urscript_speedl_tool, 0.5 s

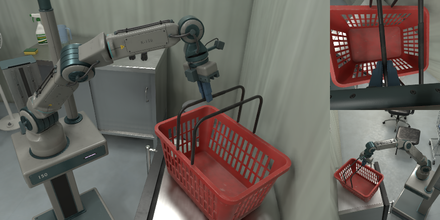R 134 435 717, 28 95 -10, 53 -24 -81, 8. Camera 1723, 0 56 83, 100 1 0

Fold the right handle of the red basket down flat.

speedl(in_tool([-0.001, -0.160, 0.002, 0.08, 0.00, 0.01]), a=5)
rq_move(241)
